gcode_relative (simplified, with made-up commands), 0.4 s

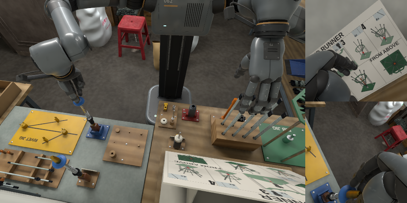R 542 -382 294, 24 11 -96, -88 -38 -27, 23, tips 17 27 124, 25 66 125, 6 66 125, -13 40 67. L 590 142 429, 0 0 -100, -100 0 0, 96, tips 17 13 122, 29 -106 123, 6 -107 125, -18 -107 121. Base. Camera 887 -69 778, -58 -6 -82, -8 100 -1

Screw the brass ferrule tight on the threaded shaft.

T1 G91 G1 X2.4 Y-1.0 Z0.6 A0.0 B0.0 C-0.4 S10.7
T1 M100 (thumb) 0.1 7.1 -0.1
T1 M100 (index) -0.1 -5.0 0.0
T1 M100 (middle) 0.0 -5.0 0.0
